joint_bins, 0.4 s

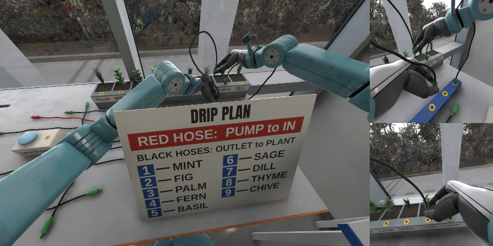R joints 100 40 -84 79 79 -36 72, 719 -133 166, 14 73 -66, 98 -21 -2, 2, tips 14 33 124, 16 58 126, 7 44 67. L joints 71 7 -52 87 48 -63 58, 584 -118 110, -16 -62 -77, -96 27 -2, 2, tips 14 -35 124, 16 -59 126, 6 -44 66. Torso joints 193. Base. Head 0 50. Camera 196 0 441, 64 0 -77, 0 -100 0

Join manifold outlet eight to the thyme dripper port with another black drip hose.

126 126 129 123 130 129 126 0 128 128 128 128 128 128 128 128 128 126 122 129 123 126 133 132 0 128 128 128 128 128 128 128 128 128 128 128 128 128 128 128
